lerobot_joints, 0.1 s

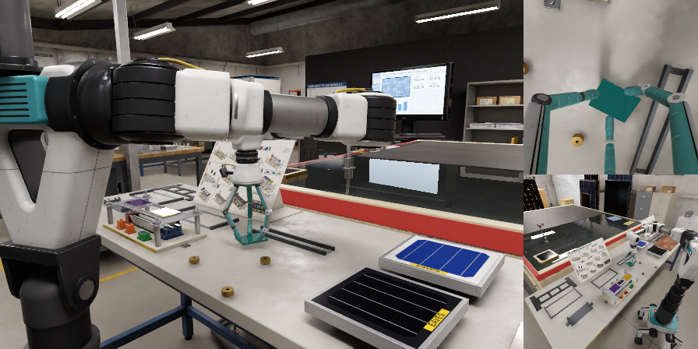R joints 84 54 -89 109 -96 87 -80, 457 -188 34, 0 0 -100, 71 -70 0, 51, tips 0 -29 198, 30 15 199, -29 15 199. Torso joints 377. Base. Camera -424 -527 374, 93 32 -18, 32 -95 -2
{"j1.pos": 83.9, "j2.pos": 53.8, "j3.pos": -89.3, "j4.pos": 108.6, "j5.pos": -96.3, "j6.pos": 86.6, "j7.pos": -80.1, "grip.pos": 29, "thumb_x.pos": 0.0, "thumb_y.pos": -28.8, "thumb_z.pos": 198.0, "index_x.pos": 30.4, "index_y.pos": 15.1, "index_z.pos": 198.9, "middle_x.pos": -28.8, "middle_y.pos": 14.5, "middle_z.pos": 199.0, "t1.pos": 377.2, "forward.pos": 0.0, "left.pos": 0.0, "turn_left.pos": 0.0}

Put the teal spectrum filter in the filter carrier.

{"j1.pos": 87.7, "j2.pos": 52.1, "j3.pos": -86.7, "j4.pos": 108.8, "j5.pos": -92.3, "j6.pos": 91.3, "j7.pos": -76.1, "grip.pos": 20, "thumb_x.pos": 0.0, "thumb_y.pos": -25.4, "thumb_z.pos": 197.3, "index_x.pos": 19.0, "index_y.pos": 11.0, "index_z.pos": 196.8, "middle_x.pos": -17.3, "middle_y.pos": 10.5, "middle_z.pos": 196.7, "t1.pos": 377.3, "forward.pos": 0.1, "left.pos": 0.0, "turn_left.pos": 0.0}
